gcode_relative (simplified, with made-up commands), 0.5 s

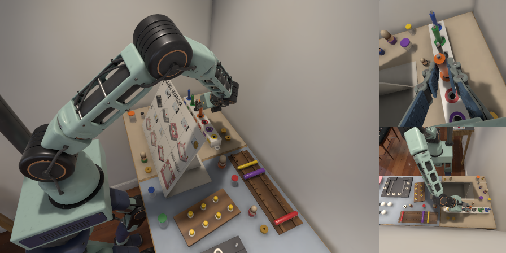R 556 278 119, 0 71 -71, 100 0 0, 18. Base. Camera 226 -401 714, 26 67 -70, 93 -37 0

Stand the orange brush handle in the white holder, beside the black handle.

G91 G1 X-0.2 Y0.4 Z-12.6 A0.0 B0.0 C0.0 S10.6
